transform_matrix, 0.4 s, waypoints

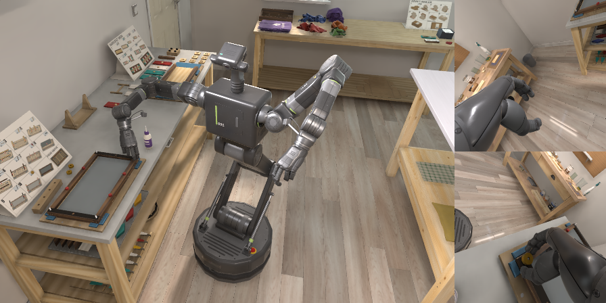R 348 -383 60, 0 -1 -100, 58 81 -1, 32, tips 15 23 124, 24 70 125, 6 70 125, -10 40 66, -21 39 60. L 331 393 271, 0 0 -100, -95 30 0, 46, tips 15 -16 124, 24 -77 125, 6 -77 125, -10 -40 66, -22 -39 60. Base. Camera 1235 688 1119, -68 -40 -62, -52 85 1
right matrix: -0.811 0.585 0.002 0.348 0.585 0.811 -0.015 -0.383 -0.010 -0.011 -1.000 0.060; gripper: 0.032; thumb: 0.015 0.023 0.124; index: 0.024 0.070 0.125; middle: 0.006 0.070 0.125; ring: -0.010 0.040 0.066; little: -0.021 0.039 0.060
left matrix: -0.299 -0.954 -0.001 0.331 -0.954 0.299 -0.004 0.393 0.004 0.000 -1.000 0.271; gripper: 0.046; thumb: 0.015 -0.016 0.124; index: 0.024 -0.077 0.125; middle: 0.006 -0.077 0.125; ring: -0.010 -0.040 0.066; little: -0.022 -0.039 0.060
base: 0.000 0.000 0.000

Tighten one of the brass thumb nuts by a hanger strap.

right matrix: -0.989 -0.145 0.014 0.348 -0.145 0.989 -0.012 -0.384 -0.012 -0.014 -1.000 0.060; gripper: 0.031; thumb: 0.014 0.023 0.124; index: 0.024 0.069 0.125; little: -0.022 0.040 0.059
left index: 0.024 -0.076 0.125; little: -0.021 -0.039 0.059
